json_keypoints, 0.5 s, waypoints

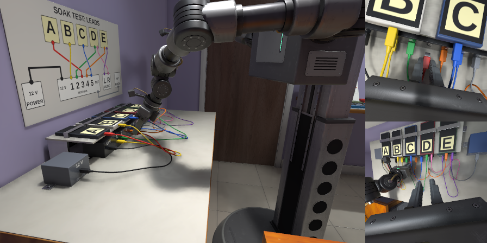R 504 -233 305, 39 29 -87, 0 -95 -31, 17. L 632 -28 44, 48 -12 -87, -25 -97 -1, 15. Base. Camera 515 772 321, -8 -95 -29, -100 8 2
{"right": {"points": [456.9, -267.5, 409.6, 504.0, -215.4, 310.5, 504.0, -250.7, 299.0]}, "left": {"points": [573.9, -13.9, 148.0, 627.7, -45.0, 43.9, 636.4, -11.5, 44.1]}, "base": [0.0, 0.0, 0.000]}

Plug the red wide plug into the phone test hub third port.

{"right": {"points": [456.3, -267.1, 409.5, 504.0, -215.7, 310.3, 503.8, -251.1, 298.9]}, "left": {"points": [575.5, -13.7, 142.0, 631.3, -37.7, 38.0, 636.3, -18.2, 38.1]}}
